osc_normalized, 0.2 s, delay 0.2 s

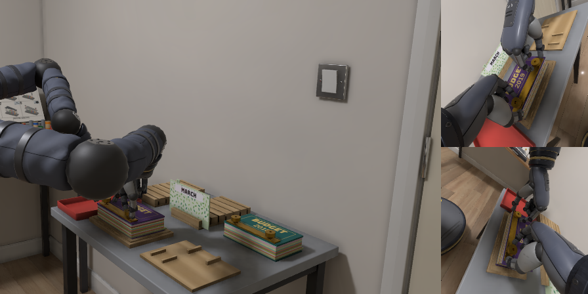R 470 -113 78, 0 -1 -100, 2 100 -1, 18, tips 15 24 124, 15 70 125, 7 43 74, -10 40 66, -21 40 59. L 448 6 78, -1 1 -100, -90 43 1, 19, tips 15 -23 124, 15 -70 125, 6 -43 74, -10 -41 64, -22 -40 58. Base. Camera 104 -1150 482, 50 84 -21, 86 -51 4

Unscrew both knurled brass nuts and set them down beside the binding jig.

[0.002, -0.003, 0.001, -0.002, -0.005, -0.357, 0.62, 0.000, 0.000, 0.000, 0.000, 0.000, 0.000, 0.000, 0.000, 0.000, 0.000, 0.000, 0.000, 0.000, 0.000, 0.000, 0.001, 0.002, -0.002, 0.004, 0.010, -0.363, 0.62, 0.000, 0.000, 0.000, 0.000, 0.000, 0.000, 0.000, 0.000, 0.000, 0.000, 0.000, 0.000, -0.003, 0.007, 0.005, 0.000, 0.000, 0.000]
